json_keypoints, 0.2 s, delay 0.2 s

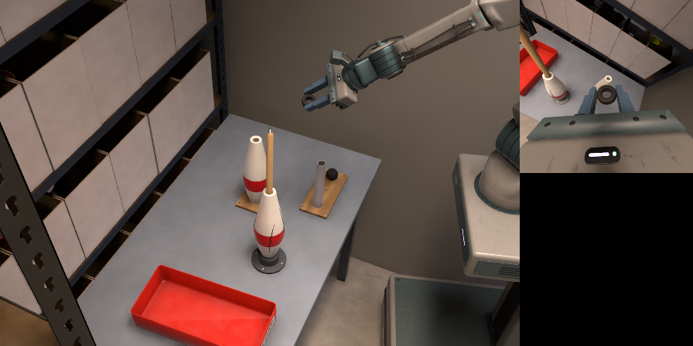R 579 -65 454, 76 -9 -65, 19 -92 35, 35. Base. Camera 531 1066 1325, 11 -70 -71, -99 -15 -1
{"arm": {"points": [488.1, -54.5, 531.5, 573.9, -40.2, 444.3, 584.3, -90.5, 463.6]}, "base": [0.0, 0.0, 0.000]}

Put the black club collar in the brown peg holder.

{"arm": {"points": [469.1, -121.5, 442.8, 551.1, -86.9, 359.2, 568.3, -126.5, 371.8]}, "base": [0.1, 0.0, 0.000]}
